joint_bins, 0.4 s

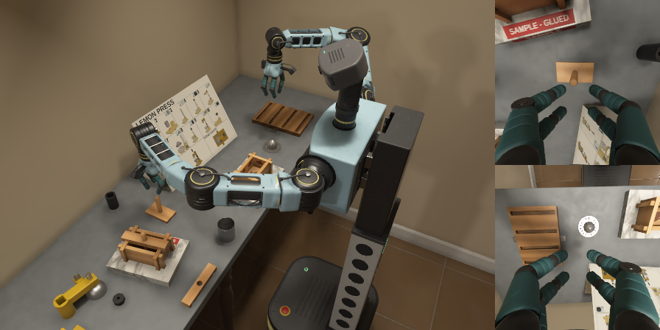R joints 141 64 -126 109 -66 93 130, 428 -299 242, 1 3 -100, 2 100 3, 26, tips 18 -21 131, 19 21 130, -19 21 131, -19 -20 131. L joints 94 36 -93 61 -87 91 25, 597 267 129, 0 0 -100, 100 0 0, 32, tips 19 24 131, 19 -24 131, -19 -24 131, -19 24 131. Torso joints 662. Base. Camera -170 977 1113, 37 -65 -67, -88 -48 -1

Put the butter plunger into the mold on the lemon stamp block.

130 131 126 75 118 148 76 58 128 128 128 128 128 128 128 128 128 128 128 128 128 128 128 128 128 128 128 72 128 128 128 128 128 128 128 128 128 128 128 128 129 128 128 128
